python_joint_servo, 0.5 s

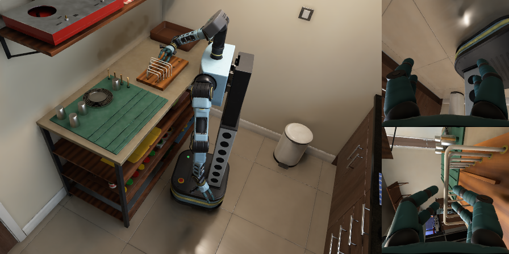R joints 60 75 -94 66 -1 80 -124, 457 -361 971, 25 94 -22, -2 -22 -98, 25, tips 18 -20 131, 19 21 131, -19 20 131, -19 -20 131. L joints -12 33 -76 43 -122 17 -21, -63 328 481, -31 -5 -95, 70 -68 -19, 112, tips 19 66 131, 19 -66 131, -19 -66 131, -19 66 131. Torso joints 746. Base. Camera -40 1350 2128, 9 -69 -72, -97 -22 10
right.servo_j([1.047, 1.304, -1.642, 1.148, -0.023, 1.393, -2.172])
right.gripper.move(0.025)
right.move_thumb(0.018, -0.020, 0.131)
right.move_index(0.019, 0.021, 0.131)
right.move_middle(-0.019, 0.020, 0.131)
right.move_ring(-0.019, -0.020, 0.131)
left.servo_j([-0.212, 0.571, -1.330, 0.748, -2.135, 0.290, -0.365])
left.gripper.move(0.112)
left.move_thumb(0.019, 0.066, 0.131)
left.move_index(0.019, -0.066, 0.131)
left.move_middle(-0.019, -0.066, 0.131)
left.move_ring(-0.019, 0.066, 0.131)
torso.move(0.746)
base.move(0.000, 0.000, 0.000)

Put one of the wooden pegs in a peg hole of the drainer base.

right.servo_j([1.047, 1.307, -1.636, 1.069, -0.033, 1.470, -2.169])
right.gripper.move(0.027)
right.move_thumb(0.018, -0.021, 0.131)
right.move_middle(-0.019, 0.021, 0.131)
right.move_ring(-0.019, -0.021, 0.131)
left.servo_j([-0.212, 0.571, -1.329, 0.748, -2.136, 0.290, -0.364])
